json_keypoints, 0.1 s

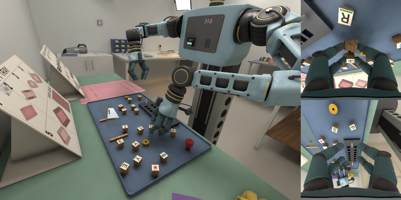R 334 -180 152, 0 34 -94, -100 0 0, 30, tips 19 -23 131, 19 23 131, -19 23 131, -19 -23 131. L 419 134 49, 30 -17 -94, 50 87 0, 23, tips 18 19 130, 19 -20 131, -19 -16 130, -19 15 130. Base. Camera 671 471 374, -49 -75 -44, -85 52 6
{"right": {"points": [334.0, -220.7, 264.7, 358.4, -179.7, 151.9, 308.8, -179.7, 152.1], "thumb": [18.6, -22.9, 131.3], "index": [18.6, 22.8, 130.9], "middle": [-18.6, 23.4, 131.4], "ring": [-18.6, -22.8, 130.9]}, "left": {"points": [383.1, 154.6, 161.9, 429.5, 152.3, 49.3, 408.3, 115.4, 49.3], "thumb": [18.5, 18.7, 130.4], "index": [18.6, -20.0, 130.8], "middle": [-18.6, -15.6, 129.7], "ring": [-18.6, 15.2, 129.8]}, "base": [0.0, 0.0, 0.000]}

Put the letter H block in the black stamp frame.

{"right": {"points": [333.9, -220.8, 264.8, 358.4, -179.8, 151.9, 308.6, -179.8, 152.1], "thumb": [18.6, -23.1, 131.3], "index": [18.6, 23.5, 131.4], "middle": [-18.6, 23.3, 131.4], "ring": [-18.6, -22.6, 130.9]}, "left": {"points": [383.5, 139.5, 202.2, 425.8, 130.6, 89.5, 412.4, 107.2, 89.5], "thumb": [18.5, 4.7, 124.9], "index": [18.6, 2.0, 121.3], "middle": [-18.6, 1.9, 122.2], "ring": [-18.6, -1.8, 122.3]}, "base": [-0.1, -0.1, 0.000]}
